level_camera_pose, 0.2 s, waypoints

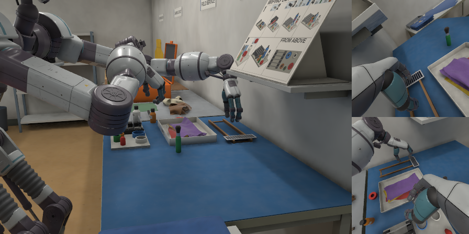R -109 261 1418, -13 79 60, 84 41 -36, 28, tips 21 34 153, 30 82 155, 6 82 155. L 242 362 1423, 1 100 -2, -19 2 98, 64, tips 22 -16 154, 30 -100 154, 6 -100 155. Base. Camera 455, 0 25 97, 100 2 0
R473565605487579560584541464028t500500500i500500500m500500500 L561590606501600498481502598064t500500500i500500500m500500500 B500500500

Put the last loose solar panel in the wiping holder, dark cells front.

R478565604487574566577549460028i500499500m500499500 L562592602501600498481502598064
